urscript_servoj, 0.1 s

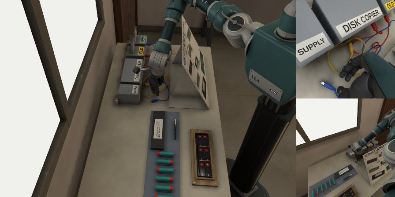R joints 49 98 -96 122 -121 65 -37, 231 -426 41, 1 36 -93, -30 -89 -34, 17, tips 15 31 125, 24 63 125, 6 62 125, -10 40 66, -21 39 60. Torso joints 741. Base. Camera 826 385 1012, -39 -58 -71, -83 55 1
servoj([0.8610, 1.7170, -1.6699, 2.1321, -2.1202, 1.1428, -0.6519])
rq_move(211)
set_thumb([0.015, 0.031, 0.125])
set_index([0.024, 0.063, 0.125])
set_middle([0.006, 0.062, 0.125])
set_ring([-0.010, 0.040, 0.066])
set_little([-0.021, 0.039, 0.060])
set_torso([0.741])
set_base([0.000, 0.000, 0.0000])

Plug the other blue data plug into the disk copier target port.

servoj([0.8581, 1.7069, -1.6681, 2.1221, -2.1384, 1.1346, -0.6742])
rq_move(210)
set_index([0.024, 0.062, 0.125])
set_little([-0.021, 0.039, 0.059])
set_base([0.000, 0.000, 0.0002])
